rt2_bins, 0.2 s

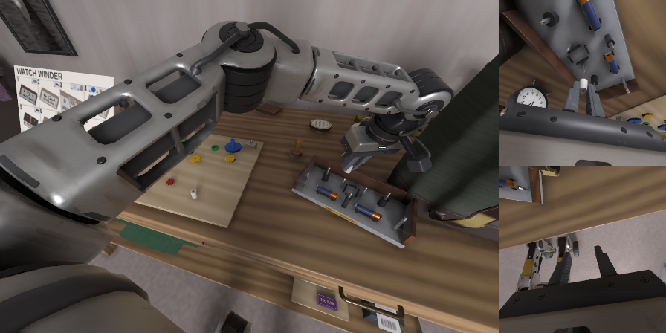R 329 -291 946, 0 0 -100, 16 -99 0, 44. L 544 -35 874, 25 17 -95, -56 83 0, 13. Base. Head 27 41. Camera 115 38 1172, 67 34 -66, 45 -89 0

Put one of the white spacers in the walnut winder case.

0 128 128 128 128 128 128 153 128 126 121 128 128 128 232 128 128 128 128 128
